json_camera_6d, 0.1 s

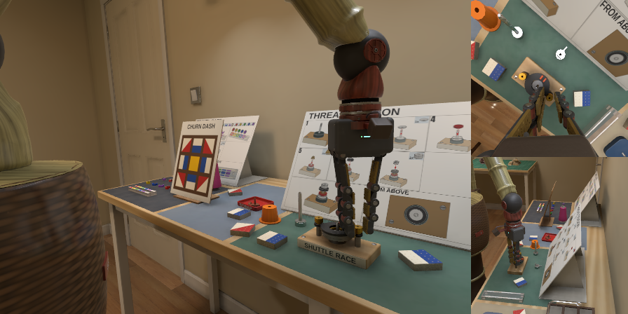R 213 113 476, 4 99 13, 100 -3 -5, 22. Base. Camera 251, -5 -99 -13
{"arm": {"position": [0.213, 0.113, 0.476], "rotation": [0.048, -0.133, 0.990, 0.998, -0.035, -0.053], "gripper": 0.022}, "base": [0.000, 0.000, 0.000]}

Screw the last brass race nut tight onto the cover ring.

{"arm": {"position": [0.213, 0.112, 0.476], "rotation": [-0.074, -0.127, 0.989, 0.996, -0.050, 0.068], "gripper": 0.000}, "base": [0.000, 0.000, 0.000]}
